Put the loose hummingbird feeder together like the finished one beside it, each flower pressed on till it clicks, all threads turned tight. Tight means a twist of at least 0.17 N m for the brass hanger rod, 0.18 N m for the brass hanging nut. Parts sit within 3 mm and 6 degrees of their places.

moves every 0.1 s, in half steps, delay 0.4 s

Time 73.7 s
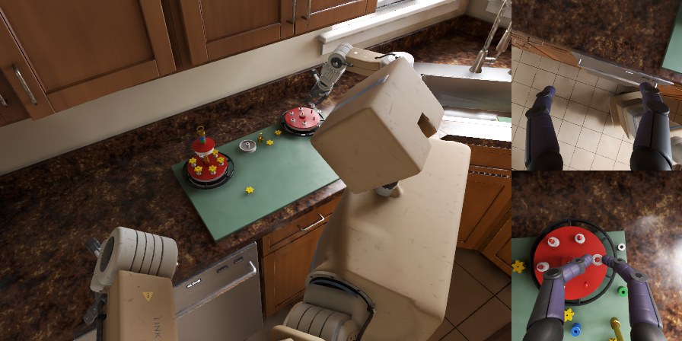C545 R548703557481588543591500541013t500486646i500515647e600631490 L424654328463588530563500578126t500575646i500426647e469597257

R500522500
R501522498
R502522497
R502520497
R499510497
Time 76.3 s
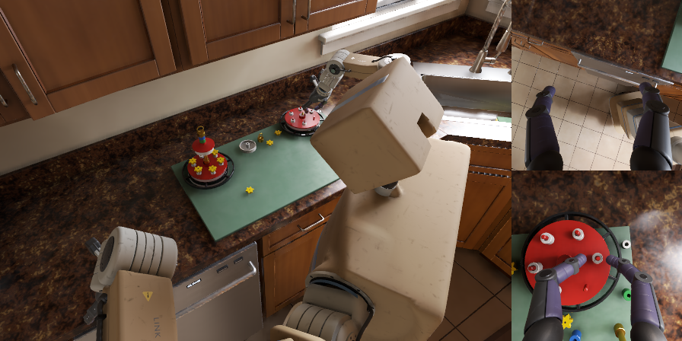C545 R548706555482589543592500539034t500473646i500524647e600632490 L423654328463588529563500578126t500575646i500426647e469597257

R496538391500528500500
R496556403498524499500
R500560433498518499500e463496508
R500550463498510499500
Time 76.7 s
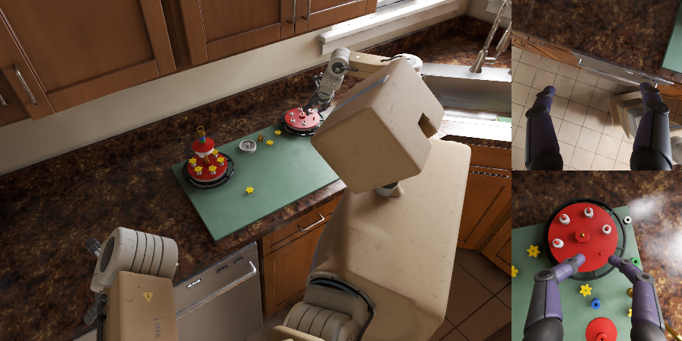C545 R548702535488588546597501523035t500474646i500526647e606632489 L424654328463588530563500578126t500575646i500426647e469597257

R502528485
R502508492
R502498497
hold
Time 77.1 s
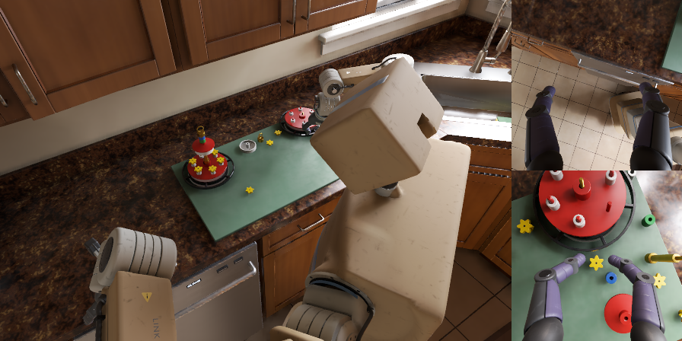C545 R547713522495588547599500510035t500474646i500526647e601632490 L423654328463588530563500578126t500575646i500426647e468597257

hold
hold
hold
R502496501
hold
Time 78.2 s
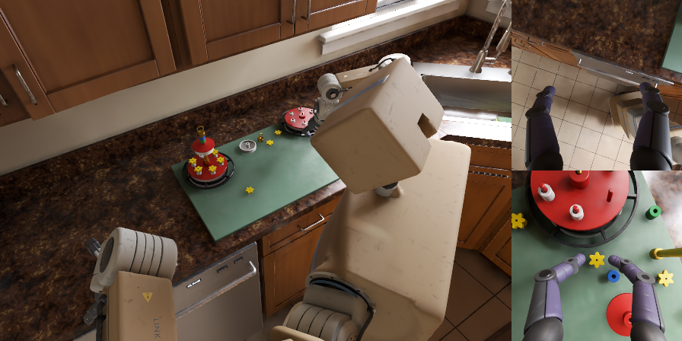C545 R547715521495588547600500510035t500474646i500526647e599632490 L423654328463588530563500578126t500575646i500426647e469597257

R502512497
hold
hold
Rt500506500i500495500
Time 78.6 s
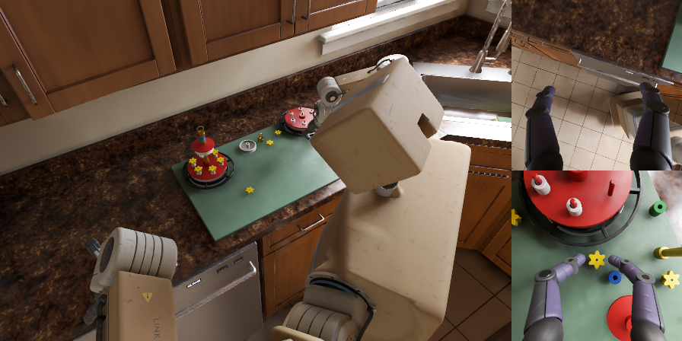C545 R547719521495588547600500510035t500474646i500526647e598634491 L423654328463588530563500578126t500575646i500426647e469597257

hold
Ri500495500
Rt500506500i500495500
Rt500506500i500494500
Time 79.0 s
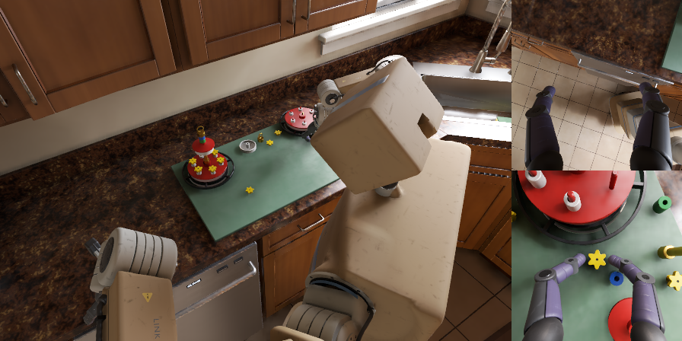C545 R547721520495588547600500510034t500475646i500525647e598634491 L423654328463588530563500578126t500575646i500426647e469597257

R503498499t500503499i500496499
Rt500507497i500490496
Rt500511495i500484493
Rt500509497i500489496
Rt500505498i500494498
hold
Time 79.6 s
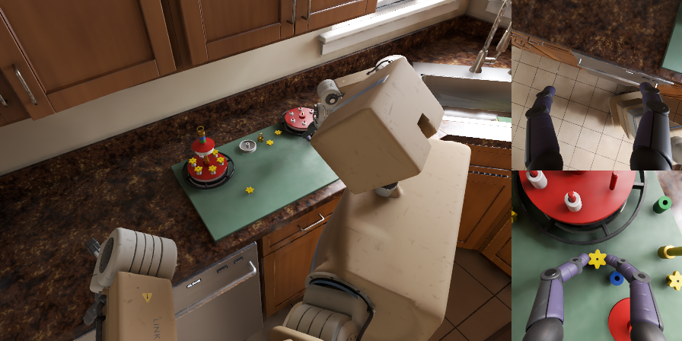C545 R547721520495588547600500510024t500480647i500520647e598634491 L423654328463588530563500578126t500575646i500426647e469597257

Ri500493498
hold
R500492500
R496466507500496500500
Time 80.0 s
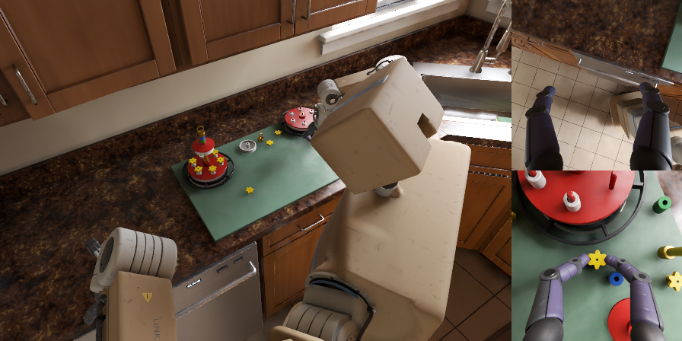C545 R547721521495588547600500510023t500481646i500520646e598634491 L423654328463588530563500578126t500575646i500426647e469597257

R490438517500492500500
R476420542500480500500
R462416566500468500500
R451426585500462500500
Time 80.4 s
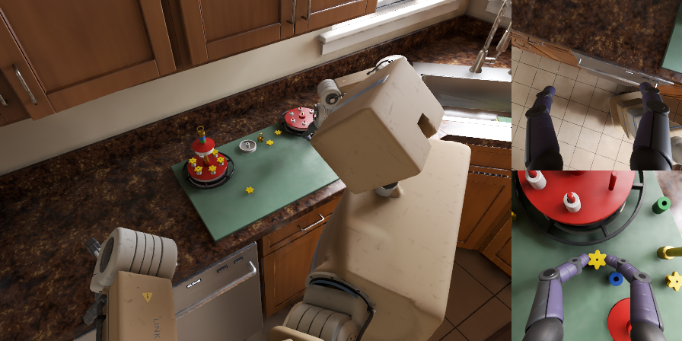C545 R547720521495588547600500510023t500481646i500520646e598634491 L423654328463588530563500578126t500575646i500426647e469597257

R443442594501460498500
R440466599503460499500t500506498e440472507
R442490596502462501500t500507498i500490497e423484509
R456508576503472502500t500508497i500489496e429500507
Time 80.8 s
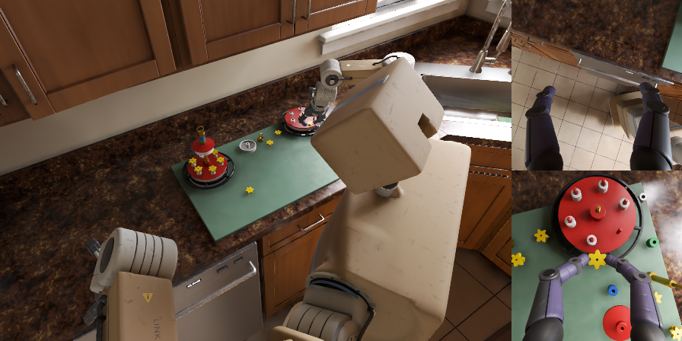C545 R540703533486589544596501529023t500480646i500520646e600630490 L424654328463588530563500578126t500575646i500426647e469597257

R472522548502480501500t500509497i500487496e445508503
R490516522t500510497i500485495
R497506505t500511496i500484494
Rt500507497i500489496
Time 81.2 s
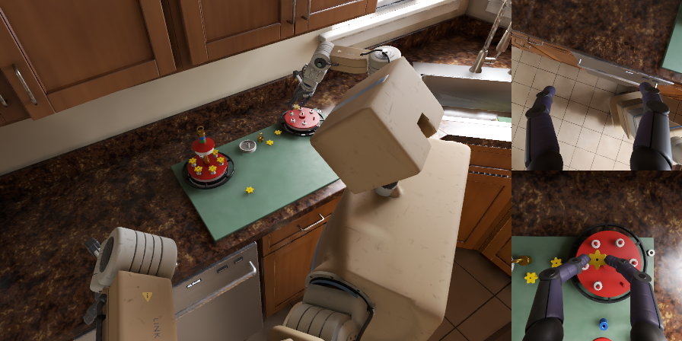C545 R528699551476589539586500551023t500481646i500520646e590627491 L423654328463588530563500578126t500575646i500426647e468597257

R502498497502500501500t500504498i500493498
hold
hold
hold
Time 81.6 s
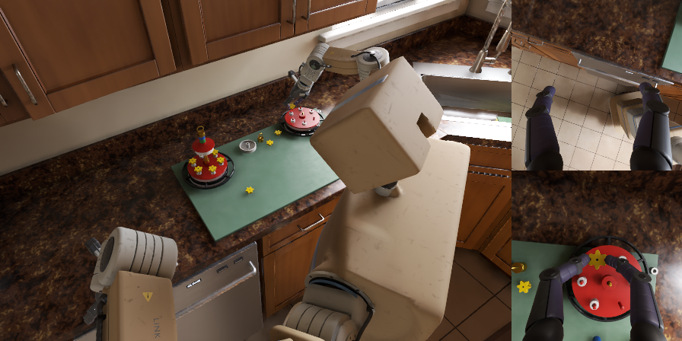C545 R526703555474589538583500556022t500481646i500520646e583628491 L424654328463588530563500578126t500575646i500426647e469597257

hold
hold
R503496495
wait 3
R499510497
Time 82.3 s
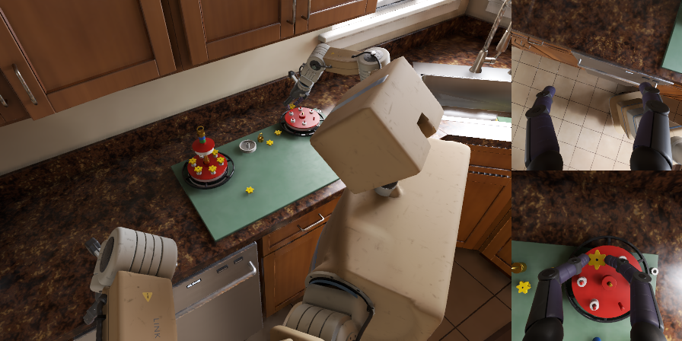C545 R526703556474588539583500556023t500480646i500520646e583628491 L423654328463588530563500578126t500575646i500426647e469597257

R497522498500502500500
R498522499
R499516497
R502508497
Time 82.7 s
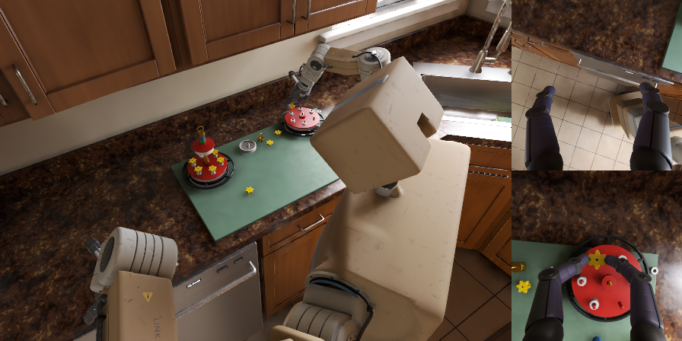C545 R526703555474588539583500556023t500480646i500520646e584628492 L424654328463588530563500578126t500575646i500426647e469597257

hold
hold
hold
Rt500503499i500496499
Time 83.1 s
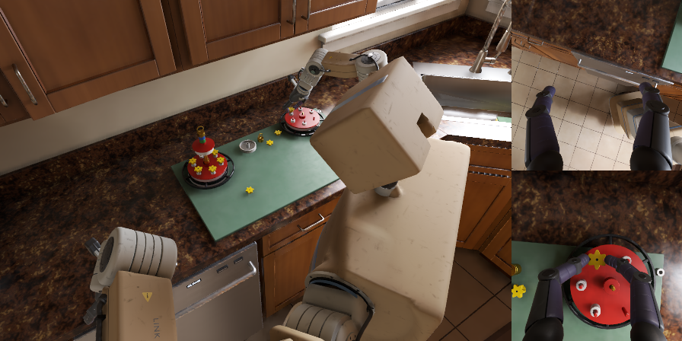C545 R525708555474588539583500555023t500480646i500520646e582630492 L423654328463588530563500578126t500575646i500426647e469597257

Rt500499500i500499500
Rt500498500i500502500
Rt500496500i500504500
Rt500496500i500504500
hold
Rt500498500i500502500
hold
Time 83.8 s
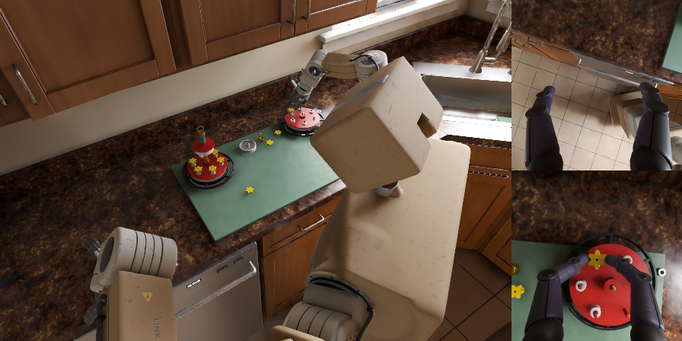C545 R526708555474588539583500555026t500479646i500521647e582630492 L424654328463588530563500578126t500575646i500426647e469597257

Rt500499500
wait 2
R499472495500504500500
R492452486502512501500
R473448459506538501500
R455464434511566502500
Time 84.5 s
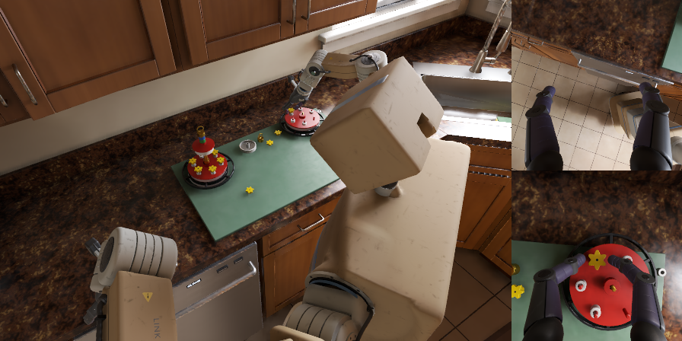C545 R525708555474588539583500555034t500474646i500525647e582630492 L424654328463588530563500578126t500575646i500426647e469597257

R441494422512580503500
R439526421513584501500
R448552430513582498500
R457562443513574498500
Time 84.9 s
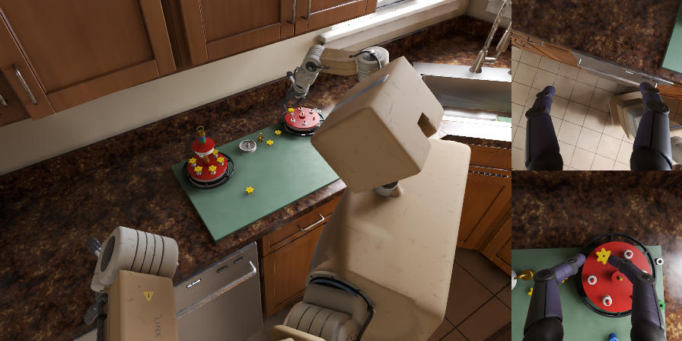C545 R522700551480587545592500540034t500474646i500525647e582627491 L424654328463588529563500578126t500575646i500426647e469597257

R475560460508552498500
R491546476504526500500
R502524492
R504508498
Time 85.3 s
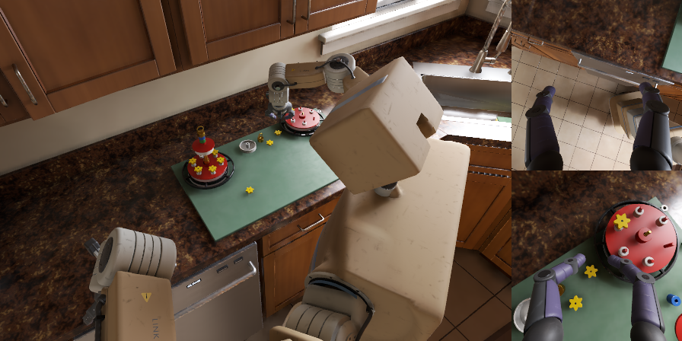C545 R511709536513582556598500478034t500474646i500525647e549632483 L423654328463588529563500578126t500575646i500426647e469597257

R504500500500500500500
hold
hold
hold
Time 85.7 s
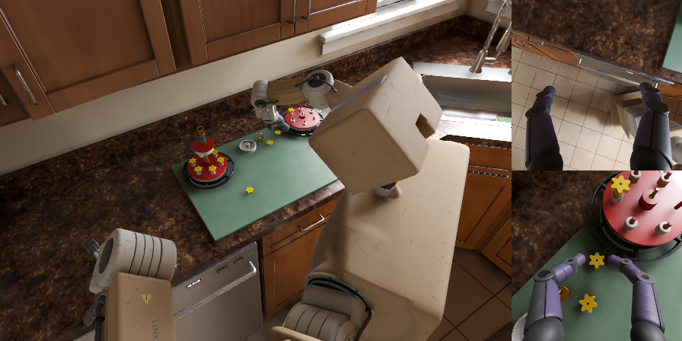C545 R509715533520581555594500467034t500474646i500525647e541637478 L423654328463588530563500578126t500575646i500426647e469597257

R504496498
R504502498
R505514499
R505524499
R503522499
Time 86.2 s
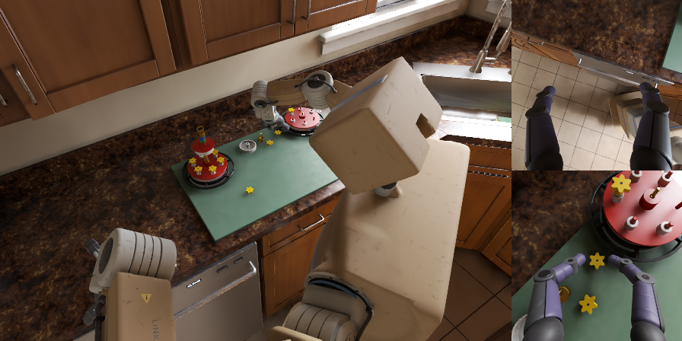C545 R509715533520581555594500467034t500474646i500525647e541638478 L423654328463588530563500578126t500575646i500426647e469597257

R503516499
hold
hold
hold
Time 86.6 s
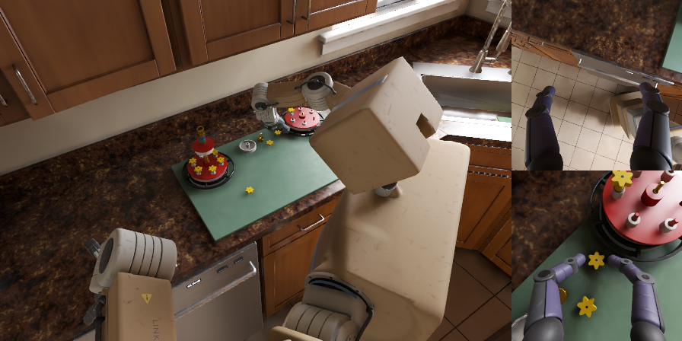C545 R510718533520581555594500467034t500474646i500525647e541639478 L423654328463588530563500578126t500575646i500426647e469597257

hold
hold
hold
hold
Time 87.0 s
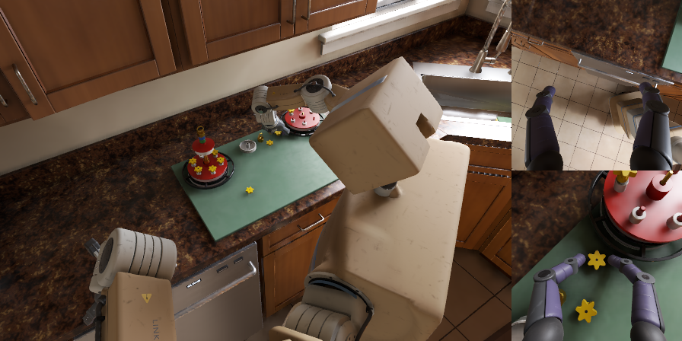C545 R510721533520581555594500467034t500474646i500525647e540641477 L423654328463588530563500578126t500575646i500426647e469597257

Rt500504500i500495500
hold
Rt500504500i500495500
Rt500504500i500495500
Rt500504500i500495500
Rt500501500i500498499
Rt500504498i500493497
Rt500508497i500487495
Rt500511496i500484494
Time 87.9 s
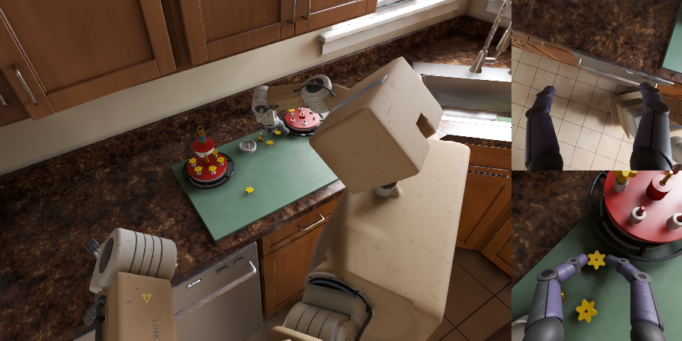C545 R510721533520581555594500467025t500479646i500520647e540641477 L423654328463588530563500578126t500575646i500426647e469597257

hold
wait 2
R508472502
R517444507
R541426521500504500500
